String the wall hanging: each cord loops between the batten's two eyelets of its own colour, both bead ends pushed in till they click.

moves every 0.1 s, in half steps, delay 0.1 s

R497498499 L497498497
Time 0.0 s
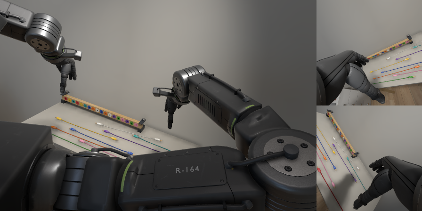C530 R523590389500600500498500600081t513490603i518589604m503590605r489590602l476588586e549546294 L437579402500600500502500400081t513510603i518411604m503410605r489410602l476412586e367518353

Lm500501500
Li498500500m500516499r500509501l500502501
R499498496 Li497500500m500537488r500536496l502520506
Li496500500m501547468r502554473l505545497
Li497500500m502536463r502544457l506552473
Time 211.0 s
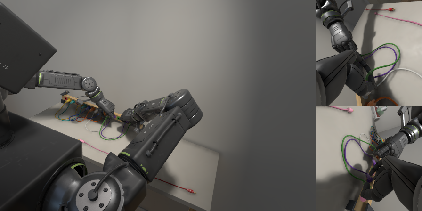C530 R488648451515587546407496537011t514523590i514556592m505536562r492534555l482533550e526569366 L461650458506597523406498535002t515473591i516453592m506463555r492465549l482466544e376591418

R539474448 L548522510512510509500t500496499i501505497
R532482453 L538518512509508507500t500495499
R521488463 L526512508508506506500t500494498i501506496m500500499r500499499l500499499
L514506504t500495498i500505497
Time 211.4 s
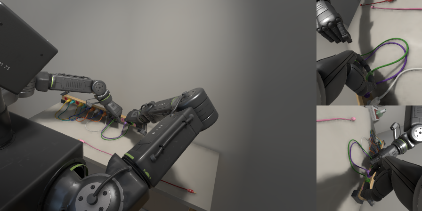C530 R495644443515587547407496537011t514523590i514556592m505536562r492534555l482533550e533564359 L469654460502596528409491540002t515473591i516453592m506463555r492465549l482466544e387593418

Lt500497499i500504498
Ll501500501
Lm500500501r500500501
hold
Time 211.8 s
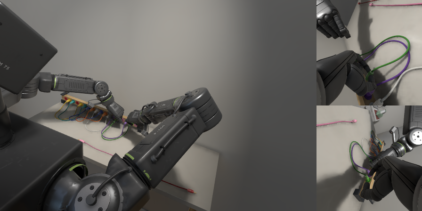C530 R496643441514587546407496537011t514523590i514556592m505536562r492534555l482533550e535562357 L470655460501596529409489541003t514473591i515453592m506463554r492464548l482465544e390593418

hold
L497496499499502498500
L497494499
L498494501
L501496502
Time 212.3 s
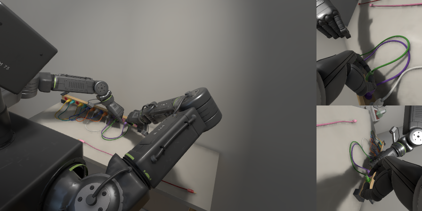C530 R496643441514588546407496537011t514523590i514556592m505536562r492534555l482533550e535562357 L470654461502596529409490541003t514473591i515453592m506463555r492464549l482465544e390593418

L501496504
L502498506
hold
hold
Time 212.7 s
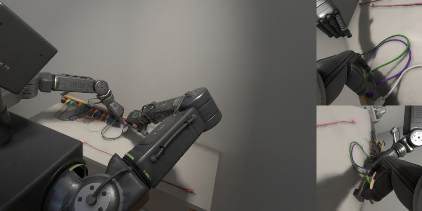C530 R496643441514588546407496537011t514523590i514556592m505536562r492534555l482533550e535562357 L470654461502596529410490541003t514473591i515453592m506463555r492464549l482465544e390594418

hold
hold
L501498502t501493497i501507496l500501500
L502500506500496500500t501490495i502509494
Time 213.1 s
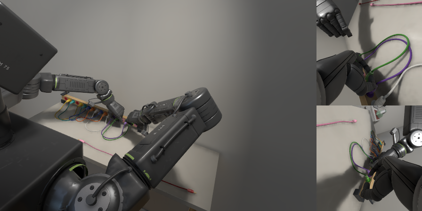C530 R496643441514588546407496537011t514523590i514556592m505536562r492534555l482533550e535562357 L471654462503596529410490541003t514473591i515453592m506463555r492464549l482465544e391594418

L503502508500494500500i502510494m500500499r500500499l500500499
R499498498 L503502508502492499500t501489495i502511493m500500498r500500498
L503502508502494499500t501487494i502513491
L503502508500494500500t501485493i502515490l500499499
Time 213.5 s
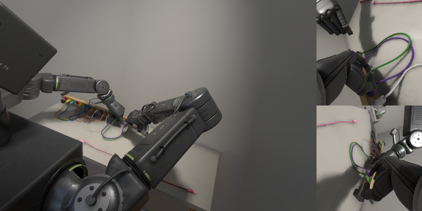C530 R496643441514587546407496537011t514523590i514556592m505536562r492534555l482533550e535562357 L471654463502596529408490539001t515472590i517454591m506463554r492464548l482466544e392594418

L503502509500496500500t501483492i502516489
L501502510t502481490i503518487
Lt502480489i504519485
Li504520484
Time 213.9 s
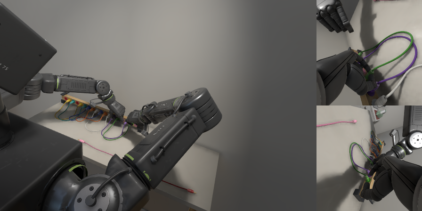C530 R496643441514588546407496537011t514523590i514556592m505536562r492534555l482533550e535562357 L472654464501596529408490537001t516471590i516453592m506463553r492464547l482465543e393594418

Li505520484
hold
hold
L498500505
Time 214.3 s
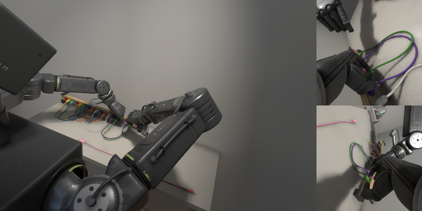C530 R496643441514587546407496537011t514523590i514556592m505536562r492534555l482533550e535562357 L472654464501596529408490537001t517471590i516453592m506463553r492464547l482465543e393594418

hold
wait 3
L496500501t500486492i504516488
L496500499t500495498i501506497
Lt500501500i500499500
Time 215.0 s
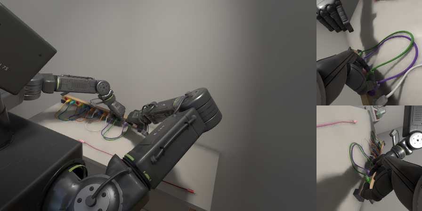C530 R496643441514587546407496537011t514523590i514556592m505536562r492534555l482533550e535562357 L472654464501596529408490537001t517471590i515453592m506463553r492464547l482465543e393594418

Lt500501500
L497500497506502494500t500502500i500498500
L495500491512502487500t500503500i500498499
L490500484517502481500t500505501i500497500
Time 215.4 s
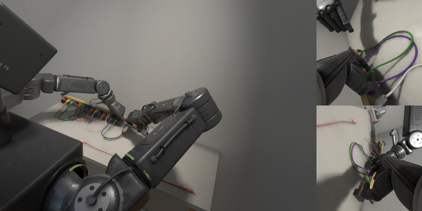C530 R496643441514588546407496537011t514523590i514556592m505536562r492534555l482533550e535562357 L471654464502595530407490537003t517472590i515451593m506463553r492464547l482465543e392594418

L486500477517500477500t500505501i499498500e438502499
L484500474516500473500t501505501i500499500e435504496
L486500473516500473500t498499501i500504500m499501509r500502508l501503507
L491500482512502481500t498496500i501506499
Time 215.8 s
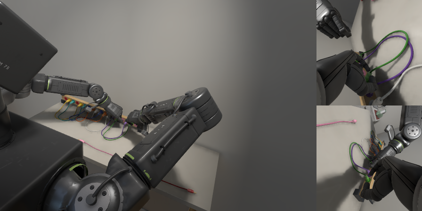C530 R496643441514588546407496537011t514523590i514556592m505536562r492534555l482533550e535562357 L470654462513591539407498536008t516477590i515448592m506463553r492464547l482465543e382594418

Lr500501507
Lt500496500i501506500l500500502
Lt500497500i500505500
L501498497t500497500i500505499
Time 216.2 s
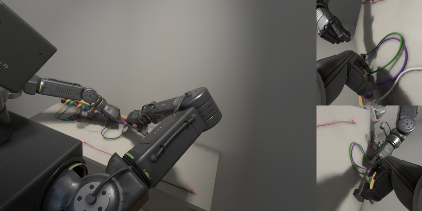C530 R496643441514588546407496537011t514523590i514556592m505536562r492534555l482533550e535562357 L469655460521587544407503537001t514473591i516454592m505464562r492466555l482468550e377595417

Lt500496500i501505498
L501498504t500495500
L503500509t500495500
L505500515t500499499i500502499
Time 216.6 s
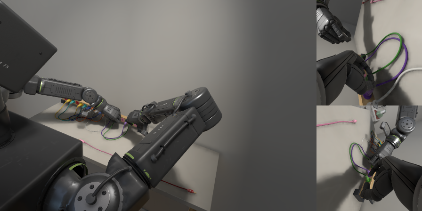C530 R496643441515588546407496537011t514523590i514556592m505536562r492534555l482533550e535562357 L470655460521587544407503537000t515470591i516458592m505464562r492466556l482467550e377595417

L507500514t501493495i501507495m500500499r500500499l500500499
L507498519t501486491i502512491m501500497r500500497l500500498
L507500521t502481489i503515488l501500498
L505500521m500500497l501500498
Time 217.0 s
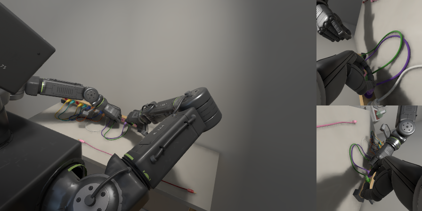C530 R495643441515587546407496537011t514523590i514556592m505536562r492534555l482533550e535562358 L470654461521587544407503538000t515470590i517458591m505464561r492466554l482467549e379597417

Lt502483490i503515490m500500497r500500498l501499498
Lr500500498
Lm500500497r500500498l500500498
Lt502483490r500500498l500500498
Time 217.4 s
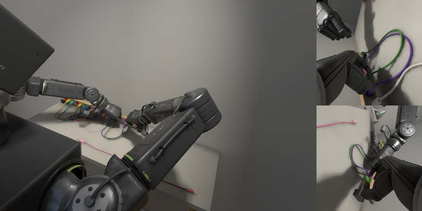C530 R495643440515587546407496537011t514523590i514556592m505536562r492534555l482533550e535563358 L471654462521587544407503537000t515468590i517459590m505464556r492466551l483467546e380597417

Lm500500498r500500498
L501500508t502485491i503512491
L498500501499498498500t500494496i500502497m500500502r500500502l500500501
L497500497t500504500i499490501m500500506r500500505l500500503
L496498495t499508501i498486501m500500506
L495496493t500510502i498486502
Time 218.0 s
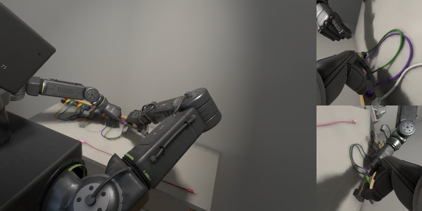C530 R496643441514588546407496537011t514523590i514556592m505536562r492534555l482533550e535563358 L471655462521587544407504537000t515468589i516457590m505464557r492466552l482467546e379597417

L494490489t499510502m500500502r500500502l500500501
L493482487t500508501i500498500m500500502l500500501
L494472483i500501500l500500501
R501498491500508500500 L491466480t500499500l500500501
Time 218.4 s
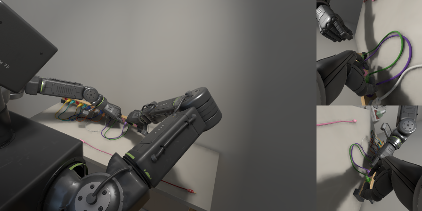C530 R496643441515588546407496537011t514523590i514556592m505536562r492534555l482533550e535562358 L470653461521587544407504536013t514479591i514443591m505464562r492466555l482467548e377596417

R506498481498522501500 L487464475500496500500t500497500l500500501
R508496474499532503500 L482468474498492501500l500500501e478460499
R509496471498534501500e485466493 L483474476499488503500e482458498
R511500471496532501500e493478492 L482480479499486503500t500499500e486460496
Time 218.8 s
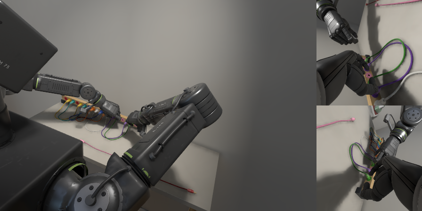C530 R497643439518588544411496545011t514523590i514556592m505536562r492534555l482533550e533558357 L468648458520587544406504535011t515478591i514444591m505464562r492466555l482467549e373591417

R513502470496530499500e501484491 L484484478498484501500
R515504469496528499500e502490493 L484486480498484501500
R514502463496536499500e505490490 L478488474496476501500
R517500452494548502500e519496481 L468490463494460502500
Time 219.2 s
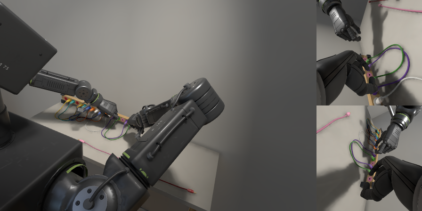C530 R499643434525589539421496561011t514523590i514556592m505536562r492534555l482533550e533555355 L465645455516588545404504526010t515477591i514444591m505464562r492466555l482467550e371584416

R521498440495560504500e532508472 L460494453492446503500
R525498434495564504500e546524467 L457496450492436503500
R527500431493566505500e541528473 L455496452494430500500
R527500433493566505500e531520479 L455498457494428500500
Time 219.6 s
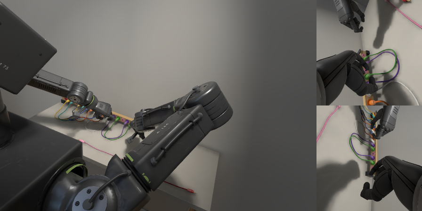C530 R502643425534590527443496582011t514523590i514556592m505536562r492534555l482533550e538556350 L458644448502590544400502500010t515477591i514444591m505464562r492466555l482467550e366580415

R525504434496564506500e517514488 L455502457493428498500
R524506436498564505500 L455504457493428498500
R524510436498564505500 L454508455494428496500
R523514439498564505500 L456512454495430498500e513514506
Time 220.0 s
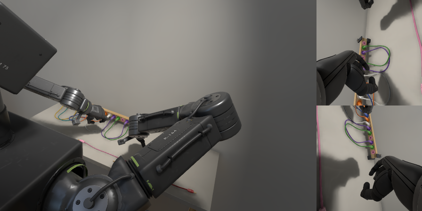C530 R507644414538592511478498597011t514523590i514556592m505536562r492534555l482533550e543559347 L450645440485592537409502459010t515477591i514444591m505464562r492466555l482467550e363584414

R523518439498566505500 L459516455492430496500e524498508
R522524441498564507500 L461520456492430496500e540478511
R521526446500562506500 L462524458492434496500e555450510
R519528451499556504500 L466522463495440498500e567428508
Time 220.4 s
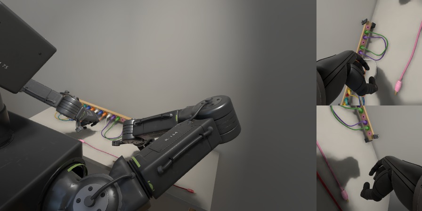C530 R511647403535593495515499599011t514523590i514556592m505536562r492534555l482533550e544561347 L443647433475593525432502426010t515477591i514444591m505464562r492466555l482467550e365584415

R515524459501546504500e493512515 L470520470496448499500e567424504
R511520466501536502500e485496518 L475514477496458499500e559436500
R507512478501526502500e482488515 L481510483498470501500e544456499
R504506488 Le525476500
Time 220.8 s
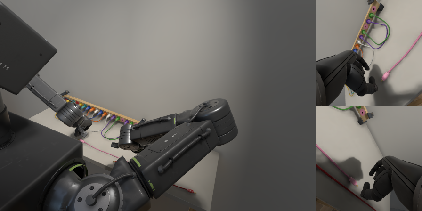C530 R514651395530594486543500590011t514523590i514556592m505536562r492534555l482533550e543564349 L438651427471595514458501409010t515477591i514444591m505464562r492466555l482467550e375573416

L494502496
hold
hold
hold
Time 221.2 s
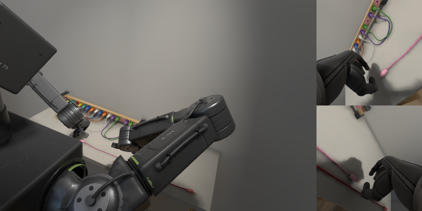C530 R514652394528595484549500587011t514523590i514556592m505536562r492534555l482533550e542562351 L436652426469594512465500406010t515477591i514444591m505464562r492466555l482467550e378570416

hold
R490512501500492500500 L507514495501500504500e529500503
R480528505500484500500 L514530493503500508500e554500504
R479544507500482500500 L518546491503502509500e572502504
R483550506500484500500t500501500i500497500 L514552493501502510500t500498499i500503500e575504501
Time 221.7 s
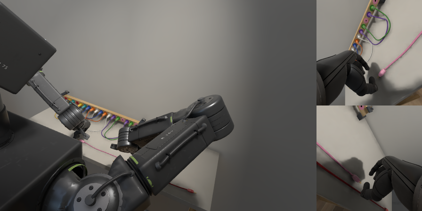C530 R513654394529595485545500589011t514523590i514556592m505536562r492534555l482533550e541564352 L437654425468594512465500406010t515477591i514444591m505464562r492466555l482467550e382570416

R488544502t500503500i501495500 L509546497t500496499i501505500e561504499
R494534500500494500500t500503500i501495500 L503534497t500496500e542504498
Rt500503500i501495500 L501520497t500497500i501505500e521502499
R497508499t500503500i500495500 Lt500498500i500505500
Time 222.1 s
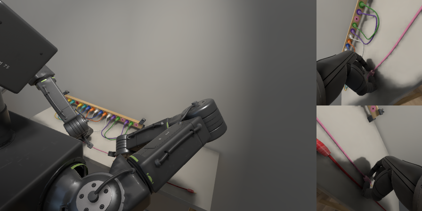C530 R511662396530594487539500592007t515525591i515552592m505536562r492534555l482533550e539569356 L439662425464592513464499407005t515474590i515448592m505464562r492466555l482467550e393571416

Ri500495500 Lt500498500
Rt500503500i500495501 L497504499500500500500t501502500i500500501
Rt500500499i500499499 Lt501500499i500501499m500500499
Rt501504498i501496498m500500499r500500499l500500499 Lt501496498i501504498m500500498r500500498l500500498
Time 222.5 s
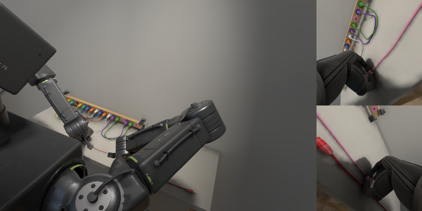C530 R511662396530594488538500592003t514527591i515548592m505536562r492534555l482533550e539569356 L439662425464592513464500407003t514473590i515451591m505464562r492466555l482467550e394570416

R499504496t501507496i501493496m500500497r500500497l500500498 Lt501494498i501505498m500500497
R499500496t501508497i501492497l501500498 Lm500500497r500500497l501500498
R497490497m500500497l501501498 L499490498t501494498i501506498m500500497l501499498e503490497
R497476499m500500497r500500498l501501498 L501476497m500500497r500500498e504474492
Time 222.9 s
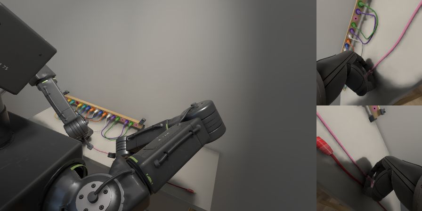C530 R511663396530595488538500592001t514528589i516547591m505536560r492534553l482533548e539569356 L439663425464592514464500407001t515472589i516452590m506464560r492466553l482467548e394570416

R496454499t501506498i501494497r500500498 L503454497i501507498r500500498l500500498e505452485
R494436500t501504499i501496498m500500497r500500498l500500498 L504438494t500496499i501505499m500500497r500500498l500500498e509430478
R492430501t501503499r500500498 L504432494t500498499i500503499r500500498e506430475
R492438501t500503499r499501499l500500498 L505438496m500499498e499442479
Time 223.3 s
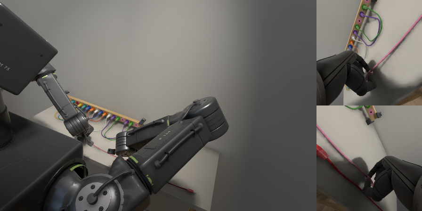C530 R510657396530595487538500592001t515528590i515547592m505537557r492534551l483534546e540565354 L440657425464592513464500407001t515472590i516453591m506464556r492466551l482466545e395564414

R494458500m500501499 L503456497t500498499r499499499
R497478499 Lm500499500
hold
hold
